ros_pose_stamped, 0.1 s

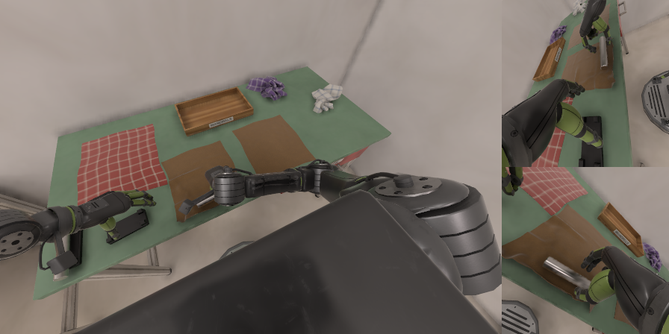R 348 -28 895, 0 -1 -100, 100 8 0, 42, tips 15 18 124, 24 75 125, 6 75 125, -10 40 66, -21 39 60. L 345 221 937, 0 0 -100, -51 86 0, 96, tips 15 13 123, 21 -106 124, 4 -106 125, -13 -107 121, -28 -104 102. Base. Head -25 58. Camera 84 -27 1428, 48 -23 -85, -42 -91 0
right_pose: {position: {x: 0.3477, y: -0.0284, z: 0.8952}, orientation: {x: 0.678, y: 0.735, z: -0.002, w: 0.001}}
right_gripper: {position: 0.0418}
right_thumb: {thumb_x: 0.0152, thumb_y: 0.0184, thumb_z: 0.1243}
right_index: {index_x: 0.0237, index_y: 0.0751, index_z: 0.1254}
right_middle: {middle_x: 0.0061, middle_y: 0.0753, middle_z: 0.1250}
right_ring: {ring_x: -0.0097, ring_y: 0.0405, ring_z: 0.0661}
right_little: {little_x: -0.0212, little_y: 0.0391, little_z: 0.0596}
left_pose: {position: {x: 0.3448, y: 0.2213, z: 0.9370}, orientation: {x: 0.263, y: -0.965, z: -0.001, w: 0.001}}
left_gripper: {position: 0.0960}
left_thumb: {thumb_x: 0.0150, thumb_y: 0.0127, thumb_z: 0.1228}
left_index: {index_x: 0.0208, index_y: -0.1056, index_z: 0.1240}
left_middle: {middle_x: 0.0040, middle_y: -0.1065, middle_z: 0.1249}
left_ring: {ring_x: -0.0126, ring_y: -0.1070, ring_z: 0.1213}
left_little: {little_x: -0.0278, little_y: -0.1042, little_z: 0.1023}
base: {forward: 0.0000, left: 0.0000, turn_left: 0.000}
head: {pan: -0.438, tilt: 1.012}

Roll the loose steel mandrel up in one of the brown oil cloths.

right_pose: {position: {x: 0.3473, y: -0.0279, z: 0.8923}, orientation: {x: 0.678, y: 0.735, z: -0.002, w: 0.001}}
right_gripper: {position: 0.0423}
right_thumb: {thumb_x: 0.0152, thumb_y: 0.0179, thumb_z: 0.1245}
right_index: {index_x: 0.0236, index_y: 0.0754, index_z: 0.1254}
right_middle: {middle_x: 0.0061, middle_y: 0.0756, middle_z: 0.1251}
right_ring: {ring_x: -0.0098, ring_y: 0.0407, ring_z: 0.0661}
right_little: {little_x: -0.0206, little_y: 0.0391, little_z: 0.0598}
left_thumb: {thumb_x: 0.0149, thumb_y: 0.0124, thumb_z: 0.1224}
left_index: {index_x: 0.0207, index_y: -0.1054, index_z: 0.1241}
left_middle: {middle_x: 0.0039, middle_y: -0.1065, middle_z: 0.1247}
left_ring: {ring_x: -0.0121, ring_y: -0.1068, ring_z: 0.1212}
left_little: {little_x: -0.0278, little_y: -0.1042, little_z: 0.1026}
base: {forward: -0.0002, left: -0.0002, turn_left: 0.000}
head: {pan: -0.435, tilt: 1.012}
